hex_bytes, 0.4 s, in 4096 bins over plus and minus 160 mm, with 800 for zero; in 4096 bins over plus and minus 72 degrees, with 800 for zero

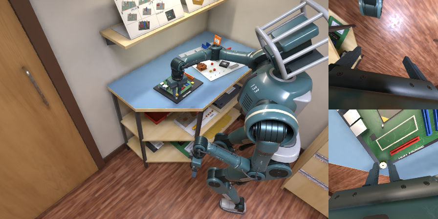R 62 841 917, 0 100 0, 88 0 48, 24. L 158 1027 541, 0 100 0, -31 0 -95, 110. Base. Camera 1697, -1 73 68, 100 2 0

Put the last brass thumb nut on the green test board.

8498DF62C8028007C4C90800800800800800800000800800800
